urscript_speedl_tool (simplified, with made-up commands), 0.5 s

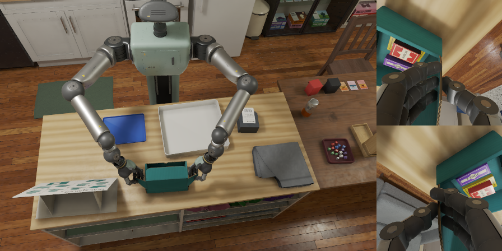R -201 1420 482, 40 89 -20, 45 0 89, 0, tips 0 -8 144, 23 -2 144, 0 8 146, -23 8 147. L 97 1418 503, -36 90 -25, 55 -1 -83, 0, tips 0 9 145, 23 -6 145, 0 -7 147, -23 -7 147. Base. Camera 1584, 4 87 49, 100 -4 0

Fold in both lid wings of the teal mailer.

right: speedl(in_tool([-0.003, 0.033, 0.003, 0.31, -0.05, 0.63]), a=5)
right: rq_move(255)
right: set_thumb([0.000, 0.000, 0.000])
right: set_index([0.000, 0.000, 0.000])
right: set_middle([0.000, 0.000, 0.000])
right: set_ring([0.000, 0.000, 0.000])
left: speedl(in_tool([-0.004, -0.035, 0.003, -0.32, -0.05, -0.63]), a=5)
left: rq_move(255)
left: set_thumb([0.000, 0.000, 0.000])
left: set_index([0.000, -0.002, 0.003])
left: set_middle([0.000, 0.000, 0.000])
left: set_ring([0.000, 0.002, -0.001])
set_base([0.000, 0.000, 0.000])
